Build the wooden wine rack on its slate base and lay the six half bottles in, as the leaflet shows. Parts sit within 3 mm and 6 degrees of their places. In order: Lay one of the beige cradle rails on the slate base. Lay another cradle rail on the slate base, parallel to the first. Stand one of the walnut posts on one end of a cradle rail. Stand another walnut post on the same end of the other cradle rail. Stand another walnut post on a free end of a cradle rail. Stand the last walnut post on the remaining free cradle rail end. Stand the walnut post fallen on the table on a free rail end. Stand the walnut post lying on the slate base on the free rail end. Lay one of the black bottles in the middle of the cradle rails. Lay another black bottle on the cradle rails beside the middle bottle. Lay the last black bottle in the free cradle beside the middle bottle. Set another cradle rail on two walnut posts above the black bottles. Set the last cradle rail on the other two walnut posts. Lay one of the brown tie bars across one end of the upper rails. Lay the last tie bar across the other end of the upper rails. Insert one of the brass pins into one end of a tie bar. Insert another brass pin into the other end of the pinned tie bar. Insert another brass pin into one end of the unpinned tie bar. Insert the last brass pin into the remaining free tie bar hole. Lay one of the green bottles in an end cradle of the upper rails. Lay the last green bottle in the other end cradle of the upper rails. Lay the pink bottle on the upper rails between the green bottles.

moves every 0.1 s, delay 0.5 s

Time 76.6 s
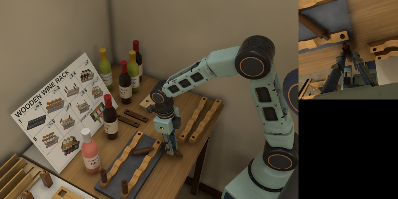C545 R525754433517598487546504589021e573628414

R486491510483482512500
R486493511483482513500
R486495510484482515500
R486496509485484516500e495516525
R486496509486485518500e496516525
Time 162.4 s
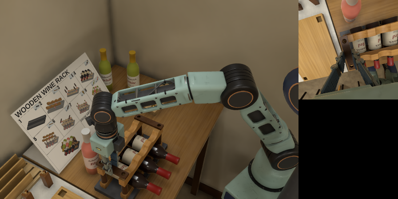C545 R471726392500600500549500587023e556636392

hold
hold
R500501500500500500513
hold
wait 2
R500497500
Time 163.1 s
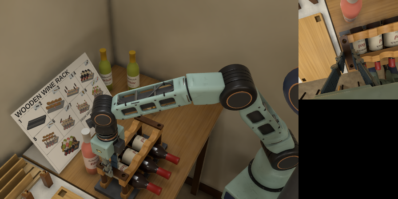C545 R471728392500600500549500587023e556636392

R500492500
R501486504500501500500
R503482510500502500500
R508483521500505500500
R513487535500508500500
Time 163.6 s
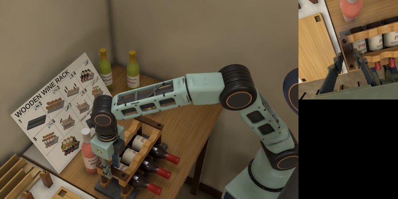C545 R471728392500600500549500587036e556636392

R518491547500511499500
R520495552500513499500
R521497555500515500500
R521497556500516500500
R520496555500516500500
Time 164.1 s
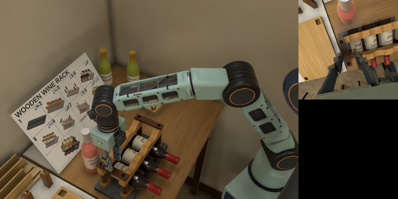C545 R473720398500600500554500584036e560633395

R520497554500516500500
R521497555501517499500
R520497553501517499500
R520498554500518500500e498503512
R521498555500518500500
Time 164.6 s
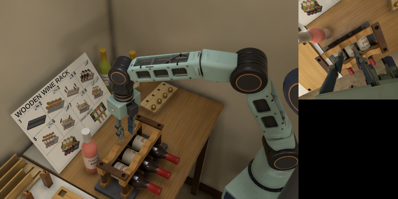C545 R485718430500600499576501565036e566630403

R521502554501517499500
R520508554501517499500
R519516552501517500500
R517526547501516500500
R515537538501514500500
